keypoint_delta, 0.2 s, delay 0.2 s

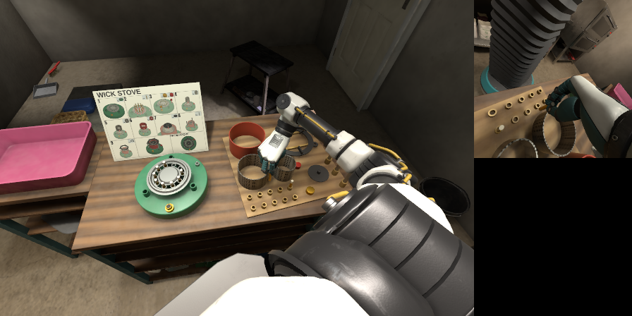R 118 626 439, -4 100 -8, -66 -8 -75, 0, tips 15 41 124, 24 52 126, 6 56 125, -10 42 56, -22 42 51. Base. Head -39 52. Camera 775, 0 79 62, 100 0 0

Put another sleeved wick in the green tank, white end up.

R394473522501499503498500507t499510497i499496498m500493497r500500500l501500501 B500500500 E500500
